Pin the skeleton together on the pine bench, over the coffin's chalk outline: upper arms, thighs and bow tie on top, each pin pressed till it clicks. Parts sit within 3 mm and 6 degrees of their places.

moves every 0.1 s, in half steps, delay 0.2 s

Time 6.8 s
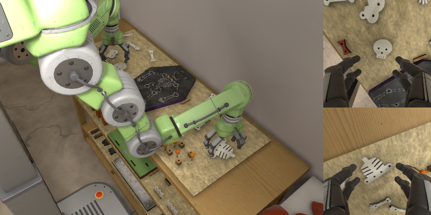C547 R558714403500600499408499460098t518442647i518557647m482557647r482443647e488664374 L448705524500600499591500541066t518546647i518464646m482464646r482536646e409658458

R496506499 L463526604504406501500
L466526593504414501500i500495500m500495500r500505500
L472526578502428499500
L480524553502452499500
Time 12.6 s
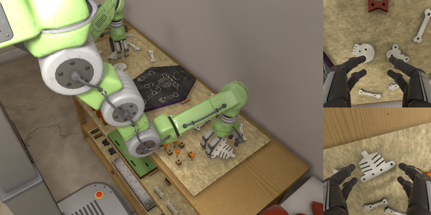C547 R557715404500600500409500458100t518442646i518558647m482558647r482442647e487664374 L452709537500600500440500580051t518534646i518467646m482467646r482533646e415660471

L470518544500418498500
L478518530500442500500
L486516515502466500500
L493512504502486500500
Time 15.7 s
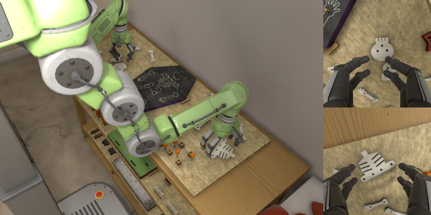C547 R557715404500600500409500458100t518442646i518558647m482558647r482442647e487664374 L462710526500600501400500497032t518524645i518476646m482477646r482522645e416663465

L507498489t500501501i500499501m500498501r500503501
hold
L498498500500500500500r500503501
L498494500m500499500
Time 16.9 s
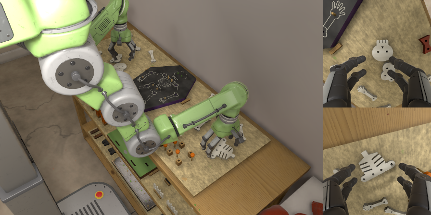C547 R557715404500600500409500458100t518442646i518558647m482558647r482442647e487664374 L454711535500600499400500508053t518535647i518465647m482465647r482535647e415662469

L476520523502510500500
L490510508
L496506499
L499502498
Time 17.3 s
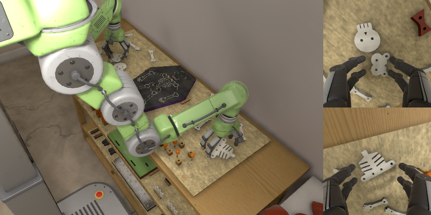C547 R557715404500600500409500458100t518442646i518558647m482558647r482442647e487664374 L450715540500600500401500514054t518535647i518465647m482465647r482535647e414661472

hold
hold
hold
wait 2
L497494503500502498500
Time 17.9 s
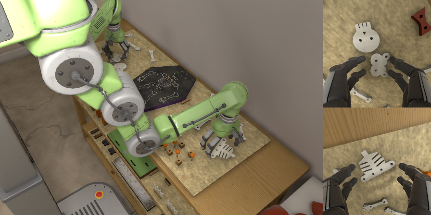C547 R557715404500600500409500458100t518442646i518558647m482558647r482442647e487664374 L450715540500600500401500514054t518535647i518465647m482465647r482535647e414662472

L494492509
L493494511500504500500
L494500509
L497502505
hold
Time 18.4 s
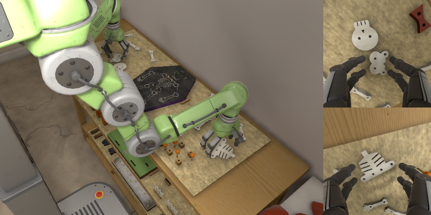C547 R557715404500600500409500458100t518442646i518558647m482558647r482442647e487664374 L449715541500600500401500516054t518535647i518465647m482465647r482535647e414661473

L500500498
hold
hold
hold
hold
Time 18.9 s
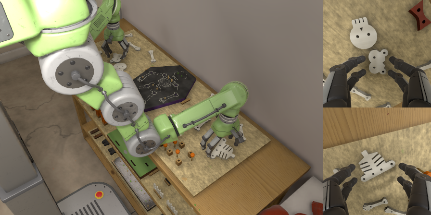C547 R557715404500600500409500458100t518442646i518558647m482558647r482442647e487664374 L449715542500600500401500516054t518535647i518465647m482465647r482535647e414661474

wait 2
L499504498
L497510497
L497516497
L499518498t500497500i500503500m500503500r500497500
L499514498t500492500i500505500m500505500r500495500
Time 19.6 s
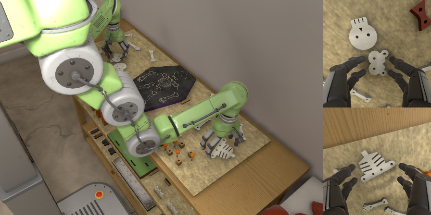C547 R557715404500600500409500458100t518442646i518558647m482558647r482442647e487664374 L449718542500600500401500516053t518535647i518465647m482465647r482535647e414661473

L499508498t500495500i500505500m500505500r500495500
Lt500495500i500505500m500505500r500495500
L499502498t500499500i500501500m500505500r500495500
Li500502500m500502500r500498500
Lt500496499i500506499m500505499r500494499
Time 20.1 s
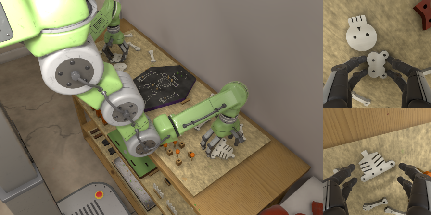C547 R557715404500600500409500458100t518442646i518558647m482558647r482442647e487664374 L449719542500600500401500516042t518528647i518470647m482471647r482531647e414662473

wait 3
L498500500
L498498500
L498494500
L499490498
L499486498
L499486498
L499490498
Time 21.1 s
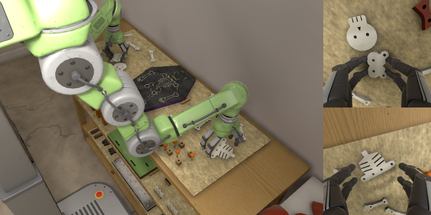C547 R557715404500600500409500458100t518442646i518558647m482558647r482442647e487664374 L449718542500600500401500516042t518528647i518470647m482471647r482530647e414661473

Lt500497499i500504499m500504499r500496499
Lt500500501i500501501m500501501r500499501
L498498500t500499500i500502500m500503500r500497500
Lt500501501i500499501m500499501r500501501
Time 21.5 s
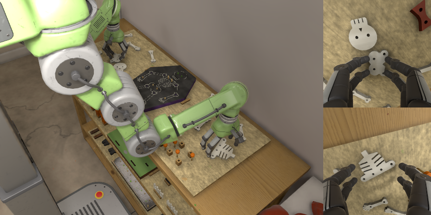C547 R557715404500600500409500458100t518442646i518558647m482558647r482442647e487664374 L449717542500600500401500516033t518524646i518476646m482476646r482524646e414661473

hold
Lm500499500r500501500
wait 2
R499504498
R499510498
R499518498
R499520498t500505500i500498500m500498500r500502500
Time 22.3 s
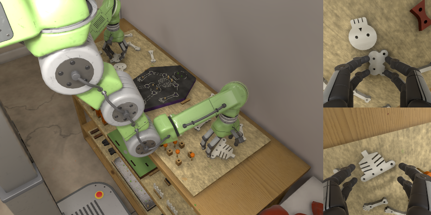C547 R557716404500600500409500458100t518442646i518558647m482558647r482442647e487664374 L449716542500600500401500516034t518525647i518475647m482475646r482525646e414661473

R499516498t500507500i500495500m500495500r500505500
R499508498
Rt500502500i500495500m500495500r500505500
Rt500497500i500498500m500499500r500502500
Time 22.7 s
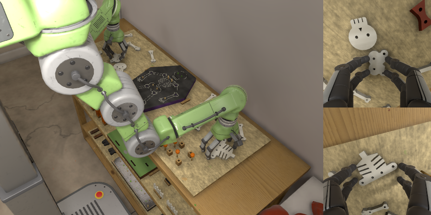C547 R557719404500600500409500458093t518447646i518556647m482555647r482445647e487664374 L449716542500600500401500516034t518525647i518475647m482475646r482525646e414661473

Rt500500501i500494501m500495501r500505501
Rt500502501i500495501m500496501
Rt500504500i500494500m500494500r500507500
Ri500494500r500506500
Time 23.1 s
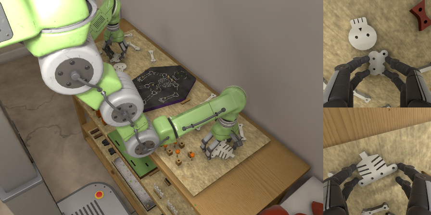C547 R557719404500600500409500458092t518446647i518554647m482552647r482447647e487665374 L449716542500600500401500516034t518525647i518475647m482475646r482525646e414661473

R499500498500506500500i500493500
R499498498500512500500i500494500m500499500
R499498498500522500500
R498498500500528500500m500499500
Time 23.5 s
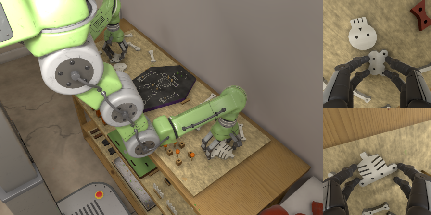C547 R557719404500600500407500462091t518447647i518554646m482548647r482448647e487665374 L449717542500600500401500516034t518525647i518475647m482475646r482525646e414661473

R496498499500532500500
R496500499500532500500
R497500497500532498500
R499500498500530500500i500493501r500501501
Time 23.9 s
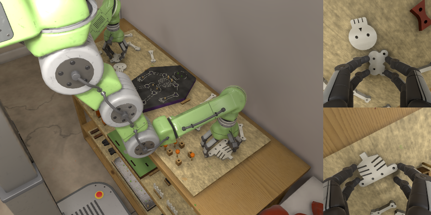C547 R557719404500600500401500486091t518446646i518554646m482548647r482450647e486665374 L449716542500600500401500516034t518525647i518475647m482475646r482525646e414661473

R499498498500524500500
R498500500500518500500i500495500r499500500
Rt500501500i500499500
Rt500498500i500505500m500501500
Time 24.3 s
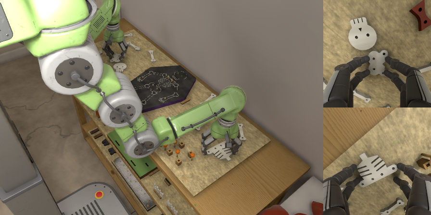C547 R557719404500600500400500501085t518448647i518550647m482548647r482450647e486665374 L449717542500600500401500516034t518525647i518475647m482475646r482525646e414661473

Rt500496500i500506500m500502500r500498500
Rt500496500i500505500m500503500r500497500
Rt500496500i500504500m500504500r500497500
Rt500495500i500506500m500507500r500492500
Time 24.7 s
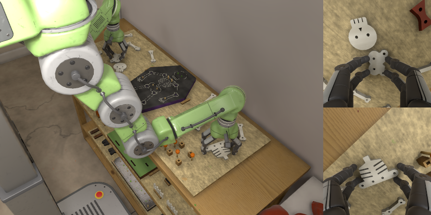C547 R557719404500600500400500502094t518445647i518555647m482549647r482450647e486665374 L449716542500600500401500516034t518525647i518475647m482475646r482525646e414661473

Rt500497500i500503500m500509500r500491500
Rt500499500i500501500m500509500r500492500
Rt500501500i500499500m500507500r500494499
R499498498m500502500r500497499
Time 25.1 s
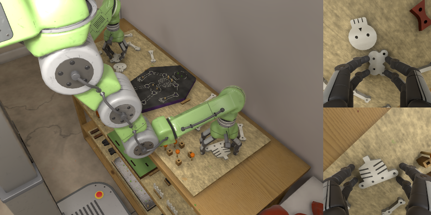C547 R557719404500600500400500502102t518441647i518559647m482558647r482441647e486665374 L449717542500600500401500516034t518525647i518475647m482475646r482525646e414661473

R499490498500498500500m500499500r500500499
R500482498500492500500m500498500r500503500
R500476498500474500500m500498500
R501474496500450500500t500502500i500498500m500498500r500504501
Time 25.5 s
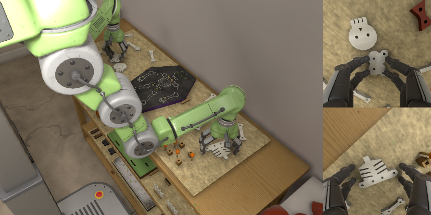C547 R557718404500600500400500499101t518442647i518559647m482560647r482440646e486665374 L449716542500600500401500516034t518525647i518475647m482475646r482525646e414661473

R501482494500426500500t500508500i500492500m500493500r500509500
R504490493500408500500t500511500i500488500m500488500r500512500
R504494493500398500500t500509500i500488500m500488500r500512500
R503494495500396500500t500506500i500490500m500489500r500505500
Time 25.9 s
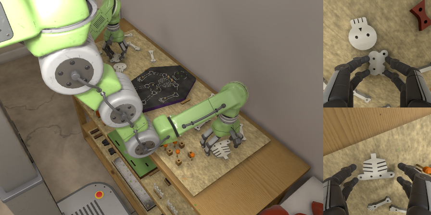C547 R557714403500600500412500453086t518449647i518552647m482553647r482449646e487665374 L449717542500600500401500516034t518525647i518475647m482475646r482525646e414661473

R501496494500398500500t500504500i500495500m500495500r500505500
R501496494500398500500t500505500i500496500m500496500r500505500
R502496492500396500500t500497500i500496500m500496500r500505500
R504496493500396500500t500499500i500493500m500492500r500508500
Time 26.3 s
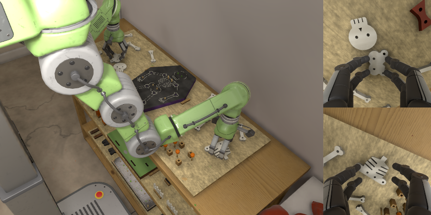C547 R558713402500600500475500403069t518457647i518542647m482543647r482457646e488664374 L449716542500600500401500516034t518525647i518475647m482475646r482525646e414661473

R501498494500404500500t500501500i500499500m500499500r500501500
R501502494500418500500t500506500i500496500m500496500r500504500
R501506496500440500500t500504500i500503500m500503500r500497500
R501510496502464500500
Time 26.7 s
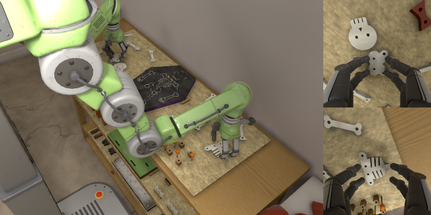C547 R559713401500600500533500406065t518457647i518538647m482538647r482461647e488664373 L449716542500600500401500516034t518525647i518475647m482475646r482525646e414661473

R499508498502484500500
R499506498r500499500
hold
hold
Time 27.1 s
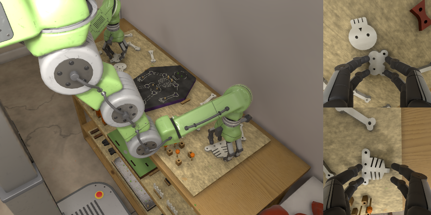C547 R559715401499600500548501413066t518459647i518541647m482541647r482459647e488664373 L449716542500600500401500516034t518525647i518475647m482475646r482525646e414661473

hold
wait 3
R497496505499508498500
R495492511499514498500
R495494513500516500500
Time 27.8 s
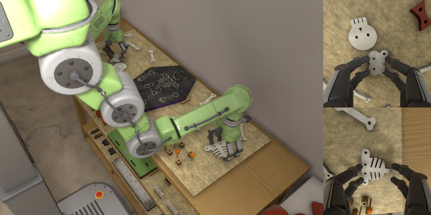C547 R559715401500600500545500411066t518459647i518541647m482541647r482459647e488664373 L449716542500600500401500516034t518525647i518475647m482475646r482525646e414661473

R493498511500514500500
R497502505500508500500
R498504501
hold
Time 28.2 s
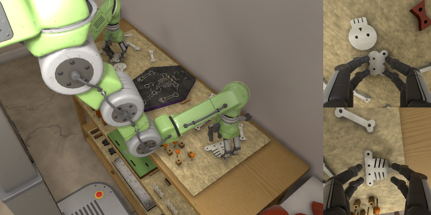C547 R558715403500600499538499408066t518459647i518541647m482541647r482459647e488664374 L449717542500600500401500516034t518525647i518475647m482475646r482525646e414661473

hold
hold
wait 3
R499506498
R499512498
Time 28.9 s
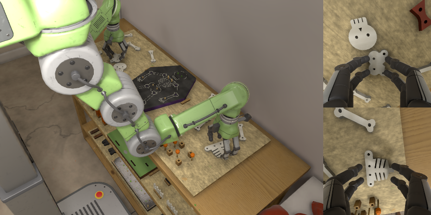C547 R558715404500600500538500408066t518459647i518541647m482541647r482459647e488664374 L449717542500600500401500516034t518525647i518475647m482475646r482525646e414661473

R499518498
R499520498t500503500i500497500m500497500r500503500
R499516498t500505500i500495500m500495500r500508500
R499508498t500505500i500495500m500495500r500505500
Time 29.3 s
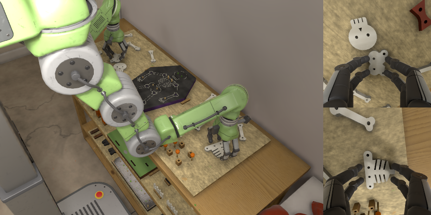C547 R558719403500600500538500408063t518461647i518540647m482540647r482460646e487664374 L449716542500600500401500516034t518525647i518475647m482475646r482525646e414661473

R499506498t500505500i500495500m500495500r500505500
Rt500505500i500495500m500495500r500505500
Rt500500499i500499500m500495500
Rt500499500m500499500r500505500
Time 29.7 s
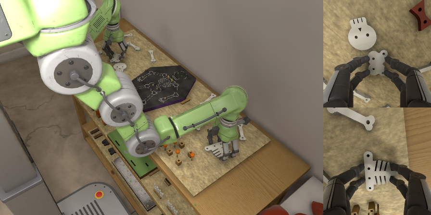C547 R558719403500600500538499407057t518465647i518538647m482537647r482462646e487664374 L448717542500600500401500516034t518525647i518475647m482475646r482525646e414661473

hold
hold
Rr500505500
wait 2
Rr500501500
Rt500504499i500494499m500494499r500506499
R499504498
R499500498r500506500
R499500498502500500500
hold
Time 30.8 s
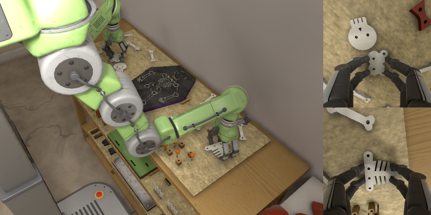C547 R559719403500600499538499407056t518465646i518537646m482537646r482464646e487664374 L449717542500600500401500516034t518525647i518475647m482475646r482525646e414661473

hold
R497498497
R497494497
R498490500
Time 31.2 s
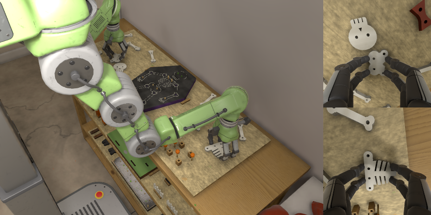C547 R558719403500600500538500407056t518465646i518537646m482536646r482464646e487664374 L449716542500600500401500516034t518525647i518475647m482475646r482525646e414661473

R500490500
R500492500
hold
hold
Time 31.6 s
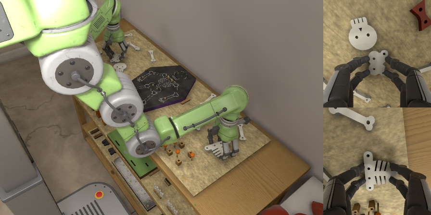C547 R558718403500600500538500407056t518465646i518537646m482536646r482464646e487664374 L449716542500600500401500516034t518525647i518475647m482475646r482525646e414661473

hold
R495492503500502500500
R491484512500506500500
R479478534500516500500
R466476561500526500500
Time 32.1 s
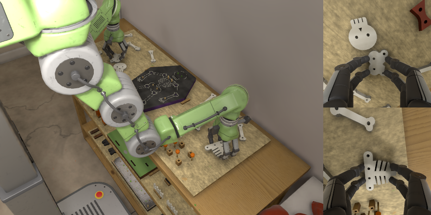C547 R558717404500600500537500407056t518465646i518537646m482536646r482464646e487664374 L449716542500600500401500516034t518525647i518475647m482475646r482525646e414661473

R451480587500536500500
R443486603500544500500
R439488610500548500500
R439488612500548500500
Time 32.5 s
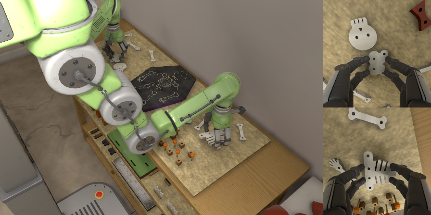C547 R550713418500600500517500401056t518465646i518537646m482536646r482464646e485664380 L449716542500600500401500516034t518525647i518475647m482475646r482525646e414661473

R439488612502548500500
R439488610502548500500
R437488610502548500500
R439486610502548500500
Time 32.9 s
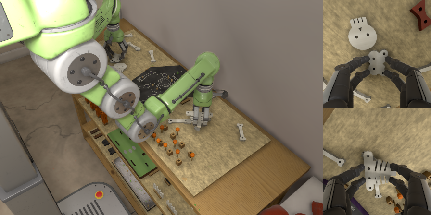C547 R538711442501600499483499402056t518465646i518537646m482536646r482464646e484662390 L449717542500600500401500516034t518525647i518475647m482475646r482525646e414661473

R439486610502548500500
R439488608502548500500
R439488610502548500500
R441490609502546500500
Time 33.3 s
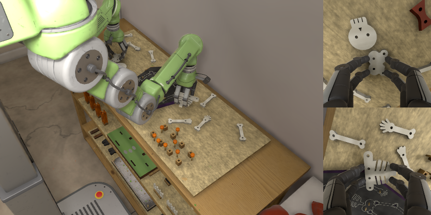C547 R524708468500600499447499415056t518465646i518537646m482536646r482464647e483655404 L449717542500600500401500516034t518525647i518475647m482475646r482525646e414661473

R446494600502544500500
R452498585502538500500
R467504558502528499500
R482508530504516499500
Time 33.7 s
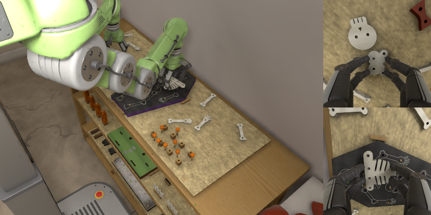C547 R512707490500600498424499435056t518465646i518537646m482536646r482464647e481643419 L448717542500600500401500516034t518525647i518475647m482475646r482525646e414661473

R494510509
R500504500502502500500
L501498496
hold
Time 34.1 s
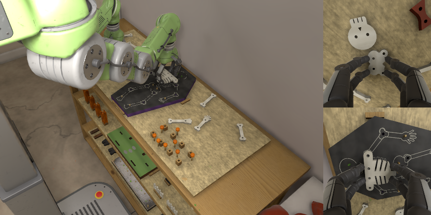C547 R510709494500600500419500441056t518465646i518537646m482536646r482464647e481640423 L449717542500600500401500516034t518525647i518475647m482475646r482525646e414661473

hold
hold
hold
hold
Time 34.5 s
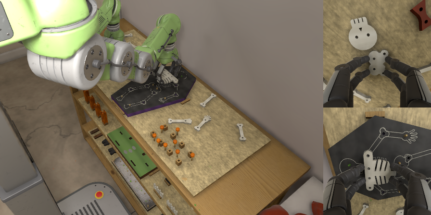C547 R510709494500600500419500441056t518465646i518537646m482536646r482464647e481640423 L449717542500600500401500516034t518525647i518475647m482475646r482525646e414661473

R500498494
hold
R500498494
hold
hold
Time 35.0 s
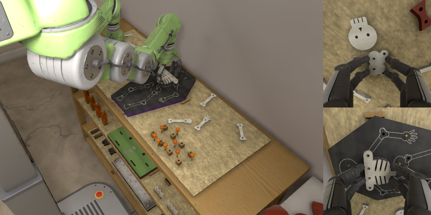C547 R510709494500600500419500441056t518465646i518537646m482536646r482464647e481640422 L449717542500600500401500516034t518525647i518475647m482475646r482525646e414661473

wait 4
R500498498500498500500
R500502500500496500500
R500504500
R500510498500498500500
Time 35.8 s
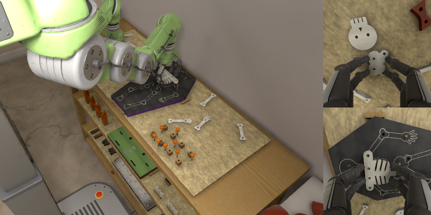C547 R510709494500600500420500440056t518465646i518537646m482536646r482464647e481640423 L449717542500600500401500516034t518525647i518475647m482475646r482525646e414661473

R501514496
R499516496
R499514496
R499510498
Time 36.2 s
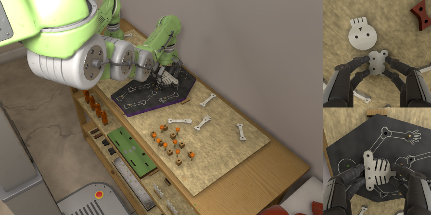C547 R510712494500600499421499439056t518465646i518537646m482536646r482464647e481639424 L449717542500600500401500516034t518525647i518475647m482475646r482525646e414661473

R499506496i500496500m500497500r500504499
Rt500501500i500499500m500499500r500501500
R499498496t500499500i500501500m500501500r500499500
Rt500498500i500501500m500501500r500498500
